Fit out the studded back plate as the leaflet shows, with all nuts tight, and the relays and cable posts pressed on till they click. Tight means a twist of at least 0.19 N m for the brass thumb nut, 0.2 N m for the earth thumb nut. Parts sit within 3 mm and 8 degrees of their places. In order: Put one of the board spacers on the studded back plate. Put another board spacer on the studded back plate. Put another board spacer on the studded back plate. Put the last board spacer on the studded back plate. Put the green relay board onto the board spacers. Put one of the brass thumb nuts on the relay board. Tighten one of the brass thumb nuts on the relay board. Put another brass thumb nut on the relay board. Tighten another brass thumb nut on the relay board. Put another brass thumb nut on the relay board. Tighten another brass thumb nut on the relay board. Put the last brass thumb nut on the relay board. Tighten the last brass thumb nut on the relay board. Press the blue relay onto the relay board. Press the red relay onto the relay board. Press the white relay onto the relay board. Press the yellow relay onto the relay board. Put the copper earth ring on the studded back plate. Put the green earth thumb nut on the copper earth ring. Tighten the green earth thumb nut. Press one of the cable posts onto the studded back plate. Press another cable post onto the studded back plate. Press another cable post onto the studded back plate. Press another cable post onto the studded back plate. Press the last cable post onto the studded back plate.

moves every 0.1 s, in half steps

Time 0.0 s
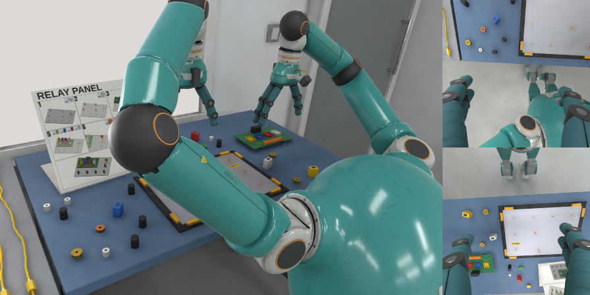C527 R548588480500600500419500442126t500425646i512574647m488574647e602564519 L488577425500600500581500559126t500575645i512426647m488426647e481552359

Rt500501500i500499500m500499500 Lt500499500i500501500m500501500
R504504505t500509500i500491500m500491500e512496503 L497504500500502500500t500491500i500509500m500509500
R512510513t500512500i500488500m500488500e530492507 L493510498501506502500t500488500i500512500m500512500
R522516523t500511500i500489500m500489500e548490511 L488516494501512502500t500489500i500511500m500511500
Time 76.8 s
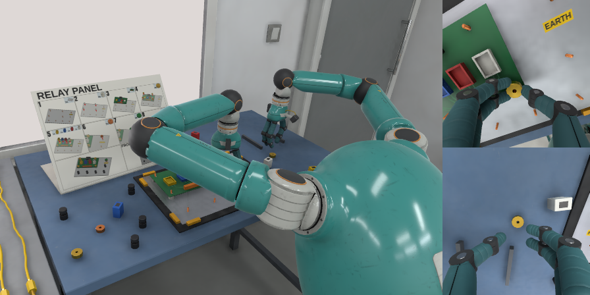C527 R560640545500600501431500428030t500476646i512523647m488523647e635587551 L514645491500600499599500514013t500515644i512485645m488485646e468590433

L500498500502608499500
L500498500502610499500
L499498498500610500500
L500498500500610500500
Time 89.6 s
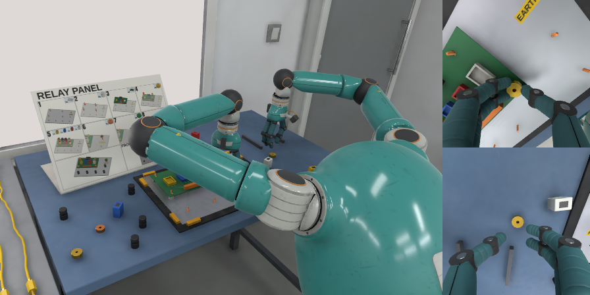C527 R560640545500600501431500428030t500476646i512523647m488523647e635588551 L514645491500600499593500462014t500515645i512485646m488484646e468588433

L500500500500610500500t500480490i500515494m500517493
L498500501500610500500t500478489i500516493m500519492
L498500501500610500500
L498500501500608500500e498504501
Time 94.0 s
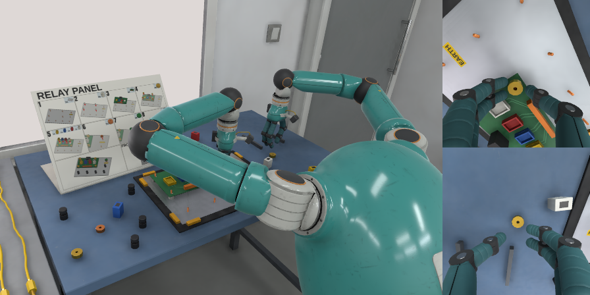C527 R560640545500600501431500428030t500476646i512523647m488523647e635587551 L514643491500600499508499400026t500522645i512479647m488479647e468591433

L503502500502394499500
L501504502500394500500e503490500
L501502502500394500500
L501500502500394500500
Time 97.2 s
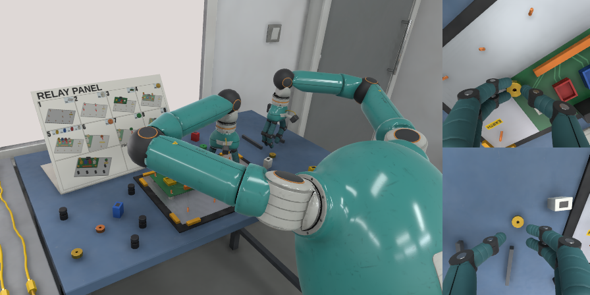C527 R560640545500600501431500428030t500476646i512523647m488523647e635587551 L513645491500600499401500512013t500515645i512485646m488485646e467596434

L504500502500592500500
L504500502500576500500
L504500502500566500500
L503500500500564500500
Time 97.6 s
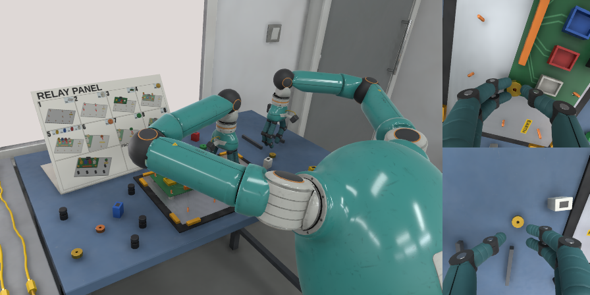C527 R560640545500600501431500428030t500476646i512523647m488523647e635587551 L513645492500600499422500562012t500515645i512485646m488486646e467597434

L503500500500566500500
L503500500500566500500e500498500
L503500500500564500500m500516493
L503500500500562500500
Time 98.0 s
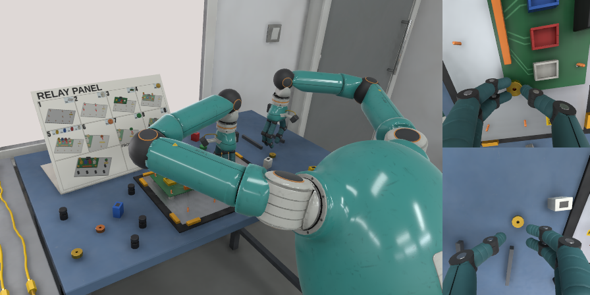C527 R560640545500600501431500428030t500476646i512523647m488523647e635587551 L513645492500600499460501592012t500515645i512484646m488486646e467597435

L502500499500548500500
L502500499500530500500i500519492m500515494
L502500499500524500500
L500500500500522500500
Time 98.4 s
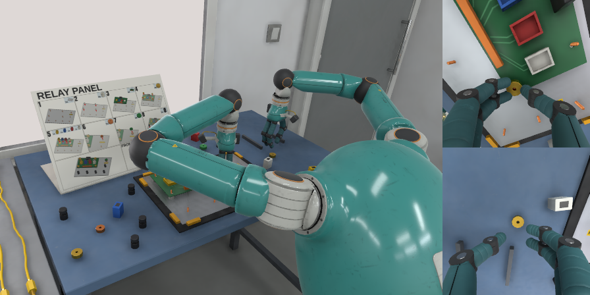C527 R560640545500600501431500428030t500476646i512523647m488523647e635587551 L514645492500600499490501599013t500515645i512484646m488487646e468598435

L500500500500522500500
L499500498500522500500
L500500500500492500500
hold
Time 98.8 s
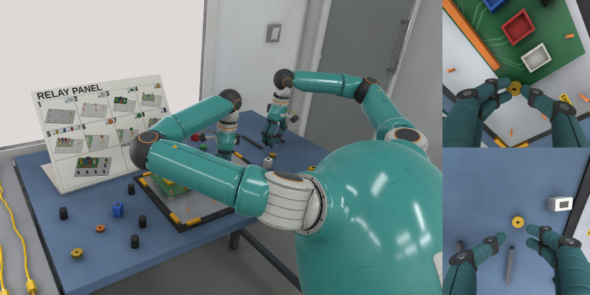C527 R560640545500600501431500428030t500476646i512523647m488523647e635587551 L514645492500600499498501600013t500515645i512484646m488486646e468599435

hold
hold
hold
R502514496 Lt500488495i500510496m500508497
R507528492499500498500 Lt500501500i500501500m500501500
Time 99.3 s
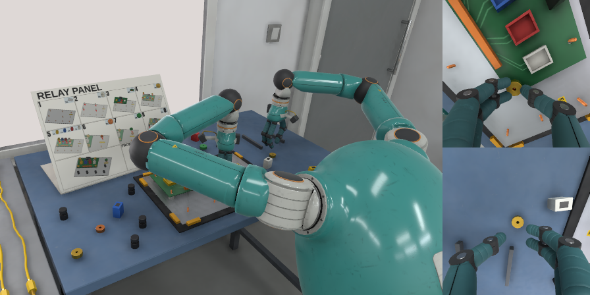C527 R560641545500600501431500428030t500476646i512523647m488523647e635587551 L514645492500600499496501600013t500515645i512484646m488486646e468599435

R507538492 Lt500502500i500499500m500499500
R505542494 L500498500t500501500
R504538495 L499482498t500501500i500499500m500498500
R502528499t500505500i500495500m500496500 L492466493503496500500t500502500i500498500m500497500
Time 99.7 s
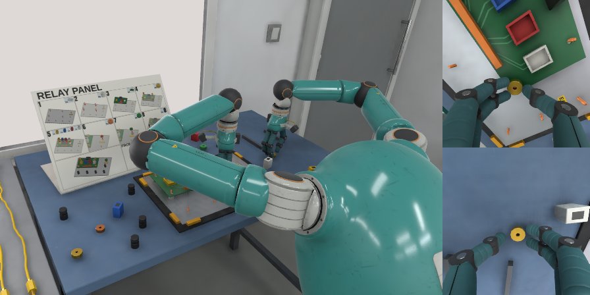C527 R561649543501600500431500428030t500476646i512523647m488523647e636591552 L514644492500600499496501600017t500517645i512482646m488485646e468598435

R500516500t500510500i500491500m500492500 L472460473503478500500t500506500i500494500m500493500
Rt500507498i500494499m500495499 L451464449500454500500t500506500i500496500
Rt500515494i500488496m500488496 L433468435499426498500i500497500
Rt500522489i500482492m500482493 L426472428499404498500e482468393
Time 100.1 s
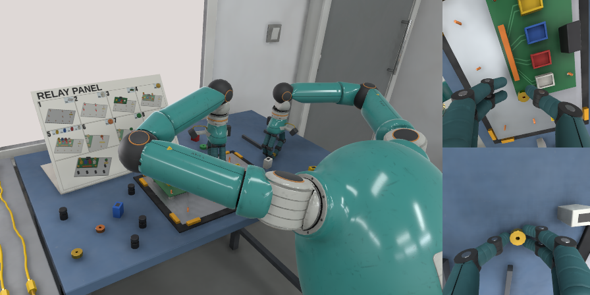C527 R561652543500600500431500428018t500482645i512518647m488517646e636592552 L506636484500600501471499596027t500523645i512478646m488479646e464593422

Rt500522489i500481492m500482493 L426474425500396500500e491464389
L427476427500394500500e500468390
L429478429499394498500
Rt500520491i500484494 L433478435499398498500
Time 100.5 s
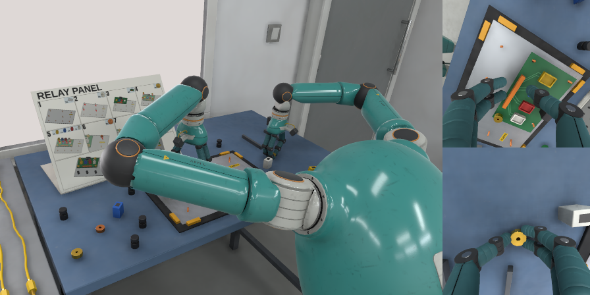C527 R561652543500600500431500428013t500485644i512515646m488515646e636592552 L488629466500600501407500537029t500524645i512477646m488478646e463586397

L449482449500416500500
L466488465500440500500
L482494483500468500500
hold
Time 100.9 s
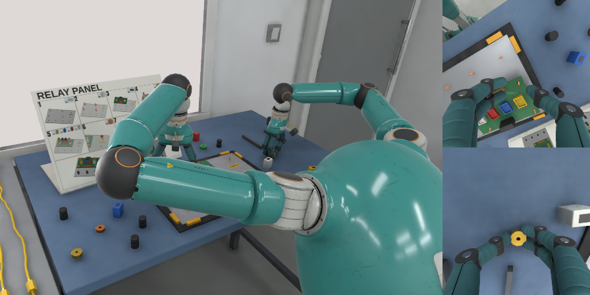C527 R561652543500600500431500428013t500485644i512515646m488515646e636592552 L479627458500600501400500492029t500524645i512477646m488478646e465584386

hold
hold
R500492500
R499484498500496500500
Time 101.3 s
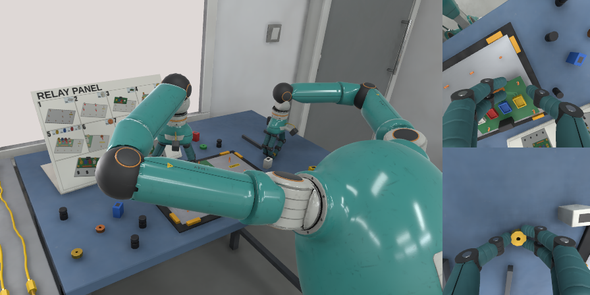C527 R561651543500600500431500428013t500485644i512515646m488515646e636592552 L479626458500600501400500491029t500524645i512477646m488478646e465584386

R499478498500478500500
R500472497500456500500
R501466492500428500500e500486497
R504462485500406500500e498484497
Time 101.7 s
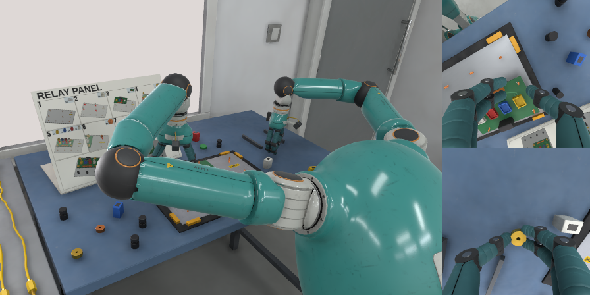C527 R561645542500600500458500409013t500485644i512515646m488515646e636590551 L479626458500600501400500491029t500524645i512477646m488478646e465584386

R504464472500398500500e498484497
R505468461500396500500
R505474454500396500500
R506484448499396498500
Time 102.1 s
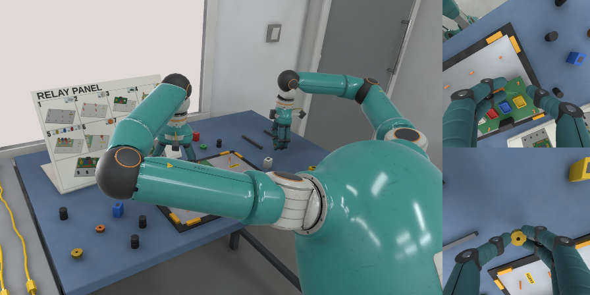C527 R562639536500600500525500403013t500485644i512515646m488515646e635588551 L479626458500600501400500491029t500524645i512477646m488478646e465584386

R507488450500396500500e489498498
R506490455500396500500e492496499
R505492464500396500500
R504494469499400498500
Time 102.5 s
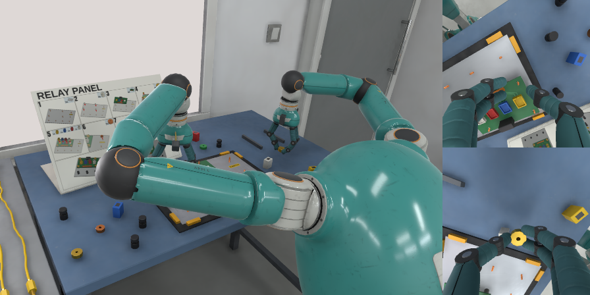C527 R563636525500600500587500450013t500485644i512515646m488515646e633588551 L479626458500600501400500491029t500524645i512477646m488478646e465584386

R502496476499418498500
R501498484500442500500
R501498492500468500500
hold
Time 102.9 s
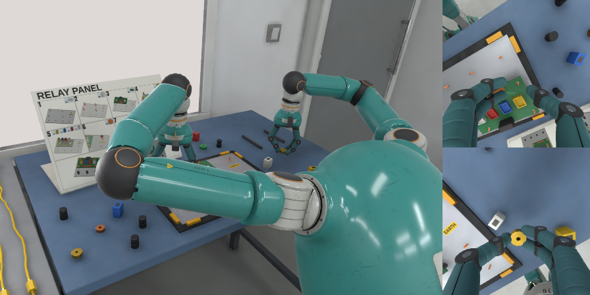C527 R564635521501600500600499503013t500485644i512515646m488515646e631590551 L479626458500600501400500491029t500524645i512477646m488478646e465584386

R500500500
Rt500519491i500483493m500483493
B500500501
B503500508
B508500520
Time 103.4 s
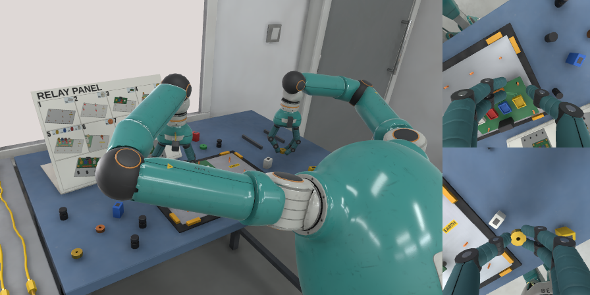C527 R563635520501600500600499505013t500485644i512515646m488515646e630590552 L479626457500600501401500490029t500524645i512477646m488478646e465584385

B514500534
L497502502 B520500547
B524500558
B526500566
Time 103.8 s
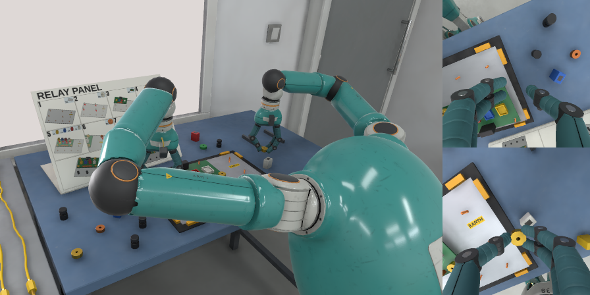C527 R544635521501600500598499519013t500485644i512515646m488515646e606590561 L470626447500600501403500476029t500524645i512477646m488478646e466584373

B528501570
B529501572
B528501570
B526501565
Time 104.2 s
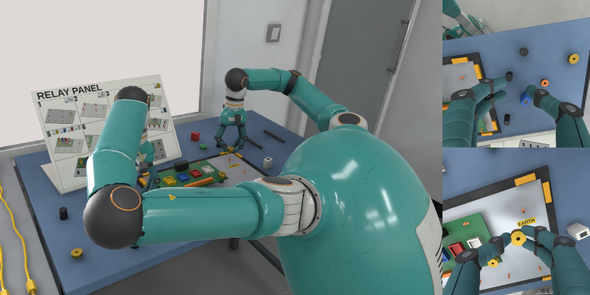C527 R519635516501600500593499537013t500485644i512515646m488515646e567590567 L460627429500600501409500458029t500524645i512477646m488478646e471584354

B523500558
B519500548
B514500536
B509500522
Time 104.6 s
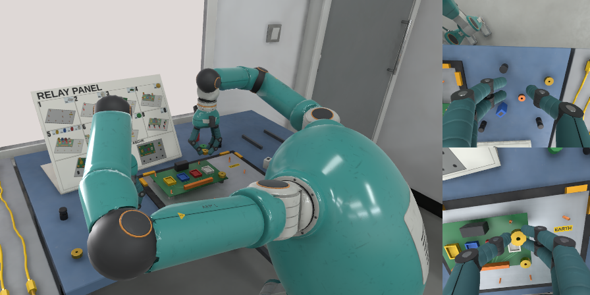C527 R496635508501600500585499553013t500485644i512515646m488515646e540590567 L454627412500600501418500443029t500524645i512477646m488478646e477584342

B503500508
hold
hold
hold
